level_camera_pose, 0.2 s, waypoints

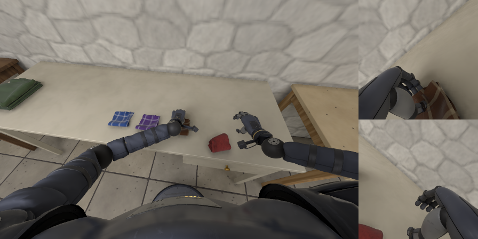R 308 536 345, -5 88 47, -9 -47 88, 49, tips 15 15 125, 21 79 126, 4 79 126, -13 79 121, -28 82 110. L 17 632 440, 6 95 30, -17 31 -94, 21, tips 15 -29 124, 21 -65 125, 4 -65 125, -12 -66 122, -28 -68 109. Base. Head -5 55. Camera 1454, 0 82 57, 100 0 0
R577634336495588547491453588049t500500500i500500500m500500500r500500500l500500500 L504658360506595530483531406021t500500500i500500500m500500500r500500500l500500500 B500500500 E500500

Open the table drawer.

Rt500501500i500499500r500499500 L505657362506594534483534408030t500505500i500496500m500496500r500496500l500496500
